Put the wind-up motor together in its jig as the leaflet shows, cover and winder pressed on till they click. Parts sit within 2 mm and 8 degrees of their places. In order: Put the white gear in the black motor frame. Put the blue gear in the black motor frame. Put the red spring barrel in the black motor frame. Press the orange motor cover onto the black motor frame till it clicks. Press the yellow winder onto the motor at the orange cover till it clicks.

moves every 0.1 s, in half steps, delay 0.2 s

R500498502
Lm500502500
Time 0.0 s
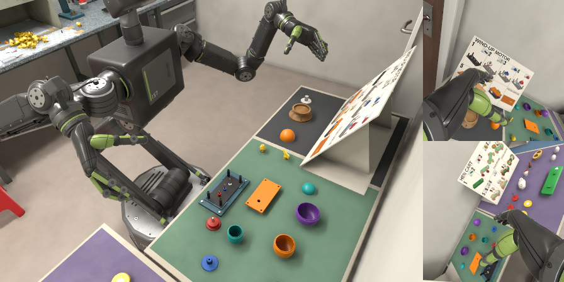C542 R458606352590543504482544412096t515488623i521606624m504606625r487607622l472604602e350606383 L571609474484541410401497516096t515512623i521394624m504394625r487393622l472396602e528657543

R502498500 L502500502i498500500m500519499r500511501l500502501
R502498500 Li496500500m500544485r500542494l502524507
L502498502i495500500m502555462r502564467l506554496
Lm502542456r503551448l507561468
Li498500500m502518469r502524456l505539455
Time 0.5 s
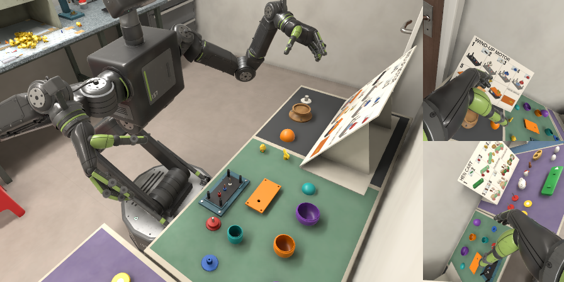C542 R458606351590543504482544412096t515488623i521606624m504606625r487607622l472604602e351606383 L571609474484541410401497516086t515512623i518395624m504427618r487422620l473410608e528657543

Lr501504479l501511465
Lm500501494l500499483
Lt500499500i500501500m500500495r500499495
L503510508502496500500t500489501i500511501l501500497
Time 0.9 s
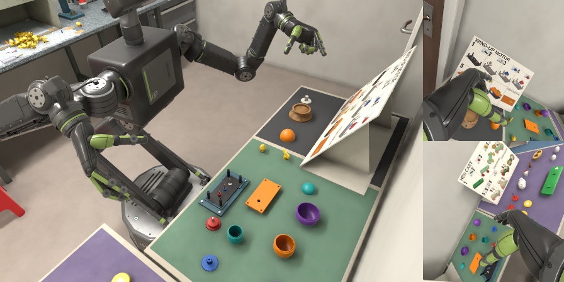C542 R458606352590543504482544412096t515488623i521606624m504606625r487607622l472604602e351606383 L571609474484541410401497516072t515512623i516395624m506456578r490461571l478461563e528657543

L506528523508492501500t500486501i500512501
L509548539514486501500t500485501i500515501r500500499
L512564551518480500500t500487500i500514500
L515574557522476500500t500487500i500513500
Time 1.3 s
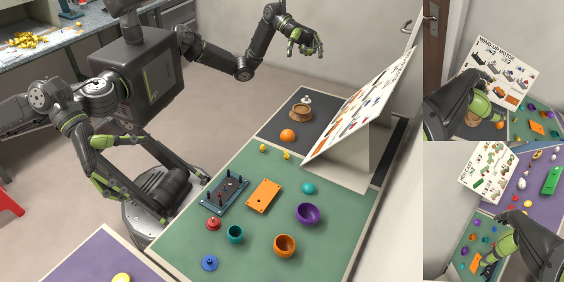C542 R458606351590543504482544412096t515488623i521606624m504606625r487607622l472604602e351606383 L572615479489546412401496510051t515499624i516408625m506456574r490460566l479461560e526660547

L515578559522474500500t500487500i500512500
L515580559524474500500t500488500i500512500
L517582562524474500500t500490500i500512500
L517578560522474500500t500491500i500510500
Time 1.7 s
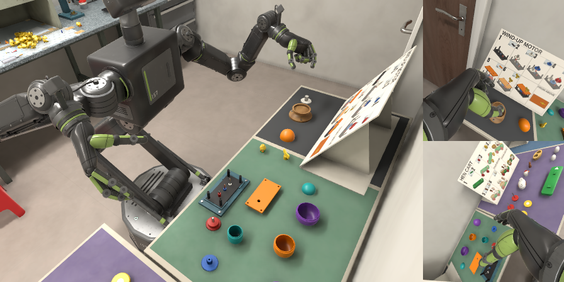C542 R458606352590543504482544412096t515488623i521606624m504606625r487607622l472604602e351606383 L575630491504558419400496493031t515485624i516422625m506456574r490460566l479461560e519664556

L515574555522476500500t500492500i499504500
L512562545518480501500t500497500i499503500
L509546531514486501500t500496500
L507526517508492501500t500497499i500505499l500500499
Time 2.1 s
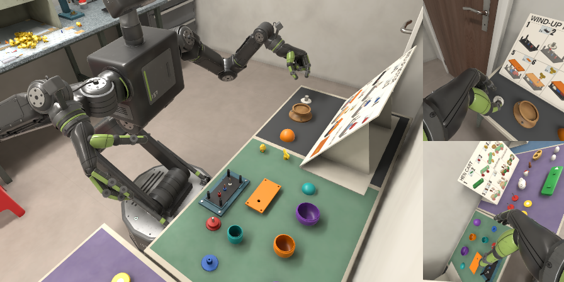C542 R458606352590543504482544412096t515488623i521606624m504606625r487607622l472604602e351606383 L579648504518571432404499474015t515474625i515433625m506456574r490460566l479461560e509669565

L503510506504496500500t501489497i502512497m500500497r500500497l500500498
Lt500496499i501504499m500500499r500500499l500500499
Lt499502501i499497501m500500501r500500501l500500501
Lt499505502l500500501
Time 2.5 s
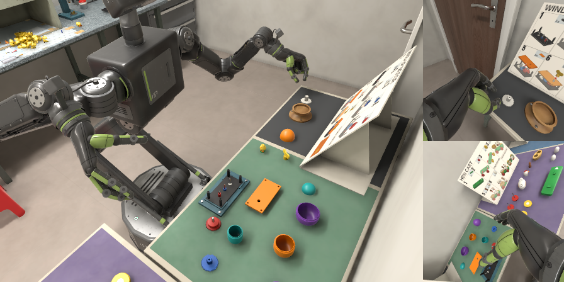C542 R458606352590543504482544412096t515488623i521606624m504606625r487607622l472604602e351606383 L580653507521574437405500468004t516468623i516441624m506456573r490460565l479461559e506671567

L505506490r500500501
L510518473
L518530457i500499500
L521538446
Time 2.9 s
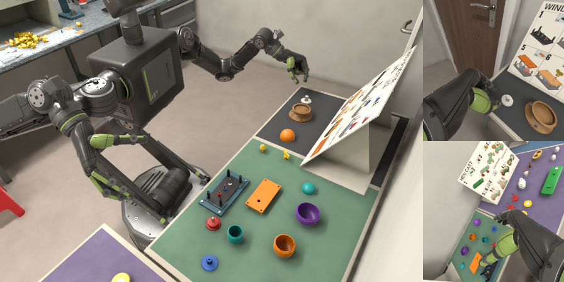C542 R458606352590543504482544412096t515488623i521606624m504606625r487607622l472604602e351606383 L581655505521574437405500468010t515471625i515435625m506456574r490460566l479461560e506671565

L518540453
L510536471
L505524486
L502510496
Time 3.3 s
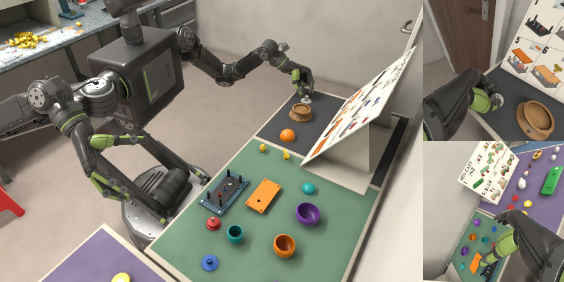C542 R458606351590543504482544412096t515488623i521606624m504606625r487607622l472604602e351606383 L585663495521574437405500468011t515472625i515435625m506456575r490460566l479461560e507675559

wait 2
Lt500498500i500501500
Lt500494500i500505500
hold
L502500502t500494500i500505500
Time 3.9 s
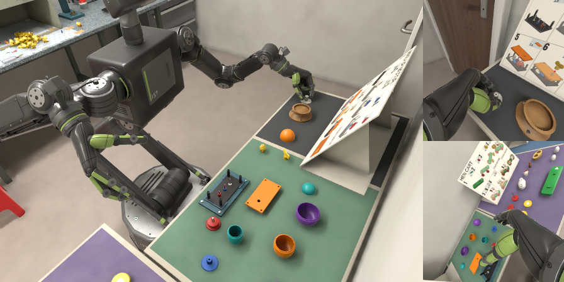C542 R458606352590543504482544412096t515488623i521606624m504606625r487607622l472604602e351606383 L585664495521574437405500468008t515470625i515436625m506456575r490460566l479461560e506675558

Lt500495500i501505500
Lt500495500i501505500
Lt500498499i500502499
Lt501494498i501506498m500500498r500500498l500500499
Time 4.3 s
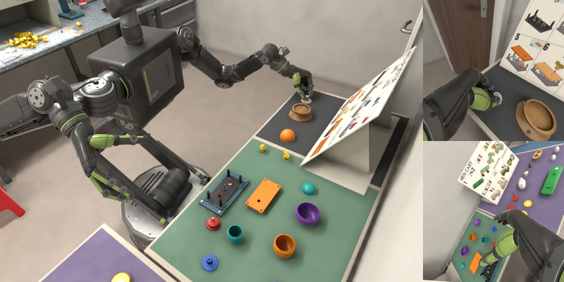C542 R458606352590543504482544412096t515488623i521606624m504606625r487607622l472604602e351606383 L585664495521574437405500468001t515464625i516441626m506456574r490460566l479461560e506675559

Lt501493497i501507497m500500497r500500497l501500497
Lt501492498i501507498r500500497
Lm500500497r500500497
Lm500500497r500500497l500500498
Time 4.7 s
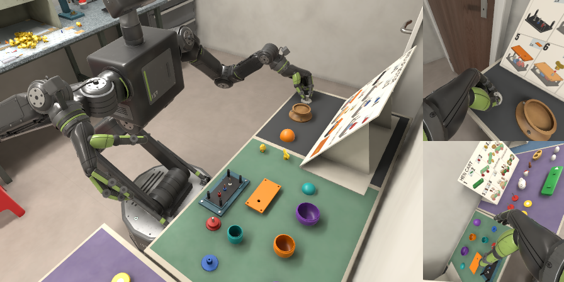C542 R458606352590543504482544412096t515488623i521606624m504606625r487607622l472604602e351606383 L585664495521574437405500468000t515464624i516442625m506456572r490460564l479461558e506675559

Lm500500497r500500497l500500498
hold
L500486500m500500497r500499498l500499498
L500464500500504502500
L495442490500508502500
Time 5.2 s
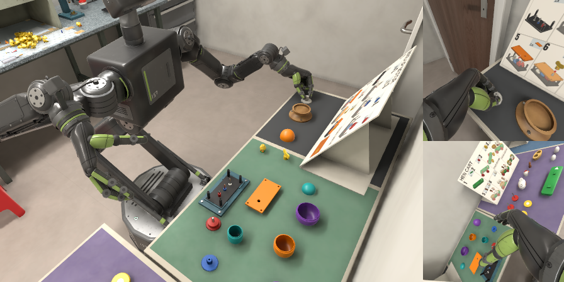C542 R458606352590543504482544412096t515488623i521606624m504606625r487607622l472604602e351606383 L585664495521574437405500468000t515464625i516442626m506456569r490460560l479461555e506675559

L484430475500514500500m500500498r500499499l500499499
L466442453500518500500
L452468432500518500500
L444488421500518500500
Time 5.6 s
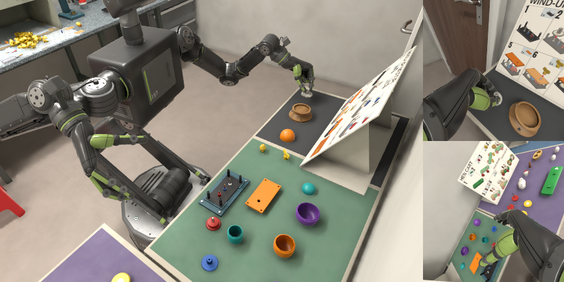C542 R458606352590543504482544412096t515488623i521606624m504606625r487607622l472604602e351606383 L582651491516574435403500476000t515464625i516442626m506456566r490459559l478459553e515670555

L441496419500518500500
L441498419498518500500
L441498417498520500500
L443498419500520502500
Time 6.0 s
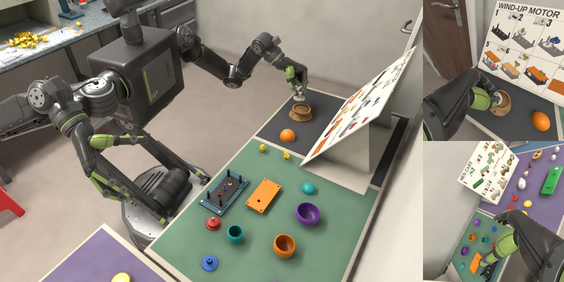C542 R458606351590543504482544412096t515488623i521606624m504606625r487607622l472604602e351606383 L569649473507574434401500489000t515464625i516442626m506456565r490459559l478459553e517671546

L443498419500518502500
L441500419500518500500
L443500419500518500500
L443498419500520500500
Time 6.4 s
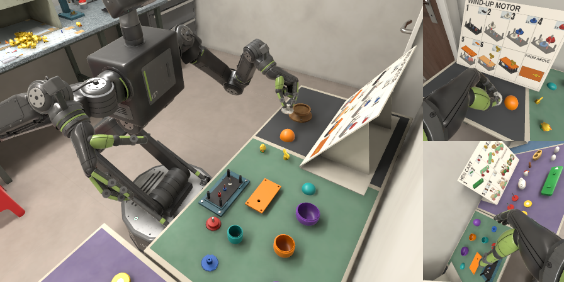C542 R458606351590543504482544412096t515488623i521606624m504606625r487607622l472604602e351606383 L557648457498574433400499502000t515464625i516442626m506456565r490459559l478459553e518672536

L443498419498520500500e501496444
L440498421498518500500e499494446
L441498419500518500500e506484450
L441498419500518500500e523466466
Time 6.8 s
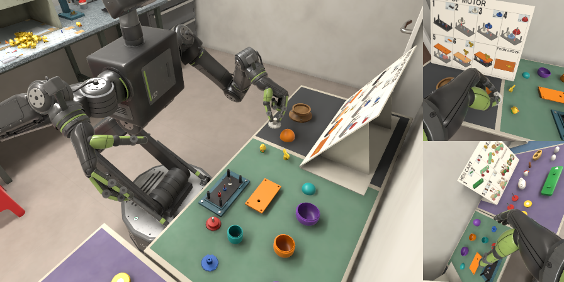C542 R458606351590543504482544412096t515488623i521606624m504606625r487607622l472604602e351607383 L543649439489574434401500516000t515464625i516442626m506456565r490459559l478459553e518672523

L443498419498518502500e534452473
L442498421498518502500e537446471
L442498421500518500500e522456456
L442498421500518500500e499474440
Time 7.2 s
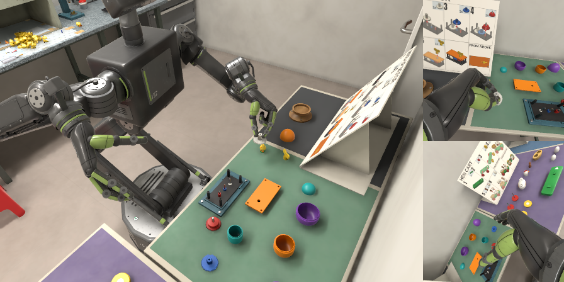C542 R458606351590543504482544412096t515488623i521606624m504606625r487607622l472604602e351606383 L527648418479574436405500531000t515464625i516442626m506456565r490459559l478459553e524662513

L441498419500520502500e484484432
L442500421498518502500e477488436
L446504425498516500500
L460514447498514500500
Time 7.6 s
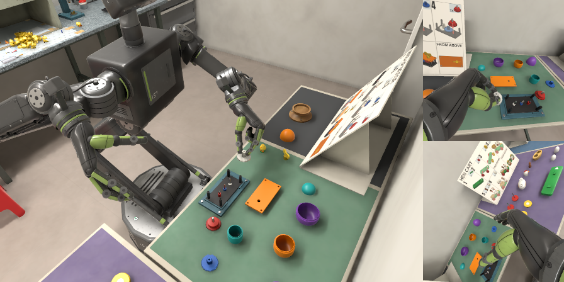C542 R458606351590543504482544412096t515488623i521606624m504606625r487607622l472604602e351607383 L515648402471574440410499543000t515464625i516442626m506456565r490459559l478459553e523658502

L480524472498508500500
L495520492500504500500
L498508500
hold
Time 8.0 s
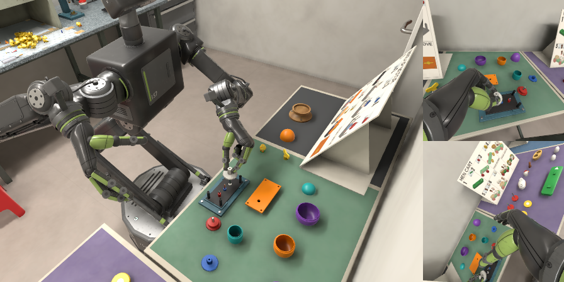C542 R458606351590543504482544412096t515488623i521606624m504606625r487607622l472604602e351606383 L506652390465574442414500552000t515464625i516442626m506456565r490459559l478459553e518657494

hold
hold
hold
hold
L504498502
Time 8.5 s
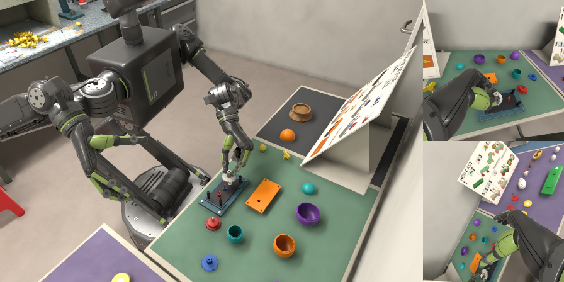C542 R458606351590543504482544412096t515488623i521606624m504606625r487607622l472604602e351606383 L506653389464574443415499553000t515464625i516442626m506456565r490459559l478459553e518658494

hold
L502496502
hold
L500498502
L500500502
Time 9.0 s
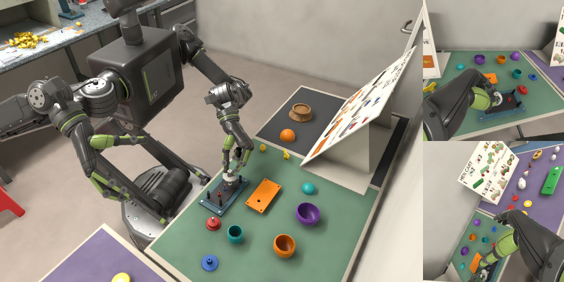C542 R458606351590543504482544412096t515488623i521606624m504606625r487607622l472604602e351606383 L506653389464574443415499552000t515464625i516442626m506456565r490459559l478459553e518658494

L500504502498500500500
L502508502498500498500
L502510502
L502510502
L502510502
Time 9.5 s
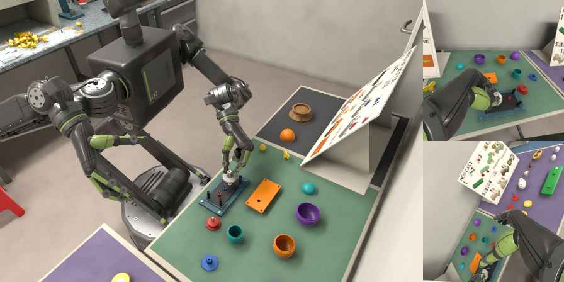C542 R458606351590543504482544412096t515488623i521606624m504606625r487607622l472604602e351606383 L506654389465574442415500553000t515464625i516442626m506456565r490459559l478459553e518659494

L502510502
L502510502
L502510502
L500510502
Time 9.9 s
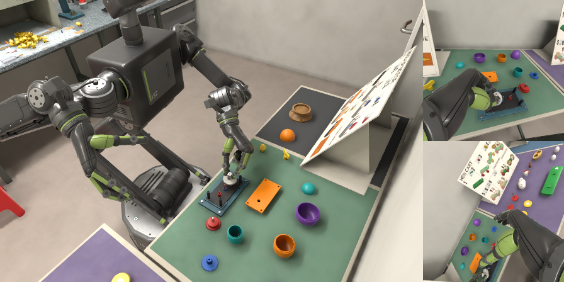C542 R458606351590543504482544412096t515488623i521606624m504606625r487607622l472604602e351606383 L506656390465574442415501553000t515464625i516442626m506456565r490459559l478459553e518660495

L500510502
L502510502
L502510502
L500508500
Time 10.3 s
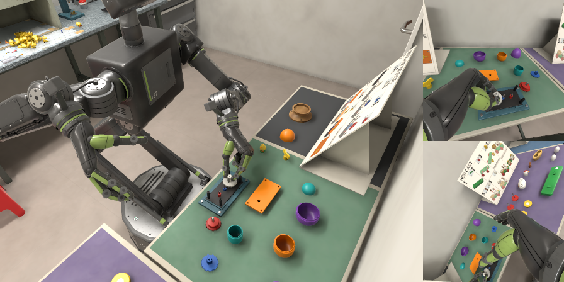C542 R458606351590543504482544412096t515488623i521606624m504606625r487607622l472604602e351606383 L506659390465574442415501553000t515464625i516442626m506456565r490459559l478459553e517662496

L500506500
hold
L502500502
hold
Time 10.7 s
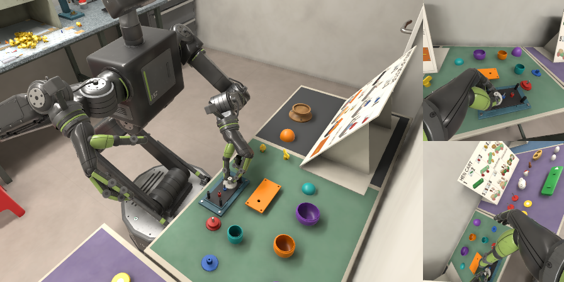C542 R458606351590543504482544412096t515488623i521606624m504606625r487607622l472604602e351606383 L506661389465574442415501553000t515463625i516442626m506456565r490459559l478459553e516663497

hold
hold
Ri499500500m500491500r500498500
Ri497500500m500470494r500475500l501490505
Ri495500500m501447474r501445484l504460505
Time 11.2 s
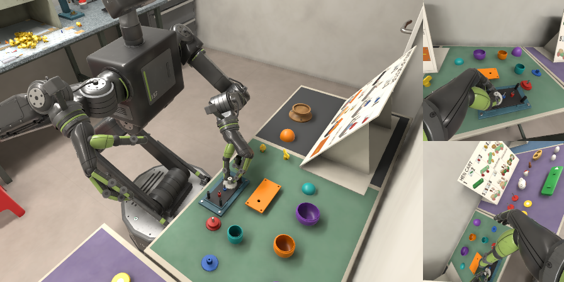C542 R458606351590543504482544412096t515488623i521606624m504606625r487607622l472604602e351606383 L506661390465574442415501553000t515464625i516442626m506456565r490459559l478459553e516663497

Ri495500500m502449453r502441459l507438484
Rm502470457r503462446l506448457
Rr501487462l503475456
Rr501498484l500497475
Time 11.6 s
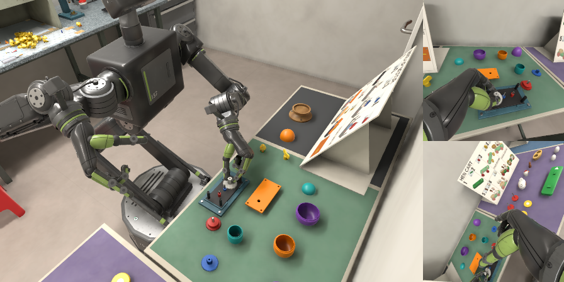C542 R458606351590543504482544412072t515488623i515605624m506545582r489542583l478542588e351606383 L506661390465574442415501553000t515464625i516442626m506456565r490459559l478459553e516663497

Rr500500496l500500493
Rm500500499r500500498l501500498
Rl501500498
hold
Rt500508502i500486502l500501497 Lt500496499i501505499
Rt500512502i500483502 Lt500499500i500501500
